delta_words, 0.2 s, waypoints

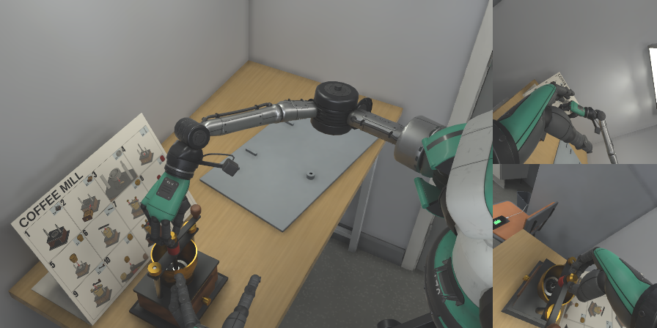R -152 872 710, -4 100 -1, -50 -3 -87, 12, tips 14 33 123, 23 60 125, 5 60 124, -10 43 56, -22 41 51. L -44 700 478, 6 -17 98, 99 -12 -8, 96, tips 15 12 123, 21 -106 124, 4 -106 125, -13 -107 122, -28 -104 102. Base. Camera 1096, 0 69 73, 100 0 0

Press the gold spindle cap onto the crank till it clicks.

R right 0 close 12t500501500i500499500m500499500r500500500l501499501 L left 1 B500500500
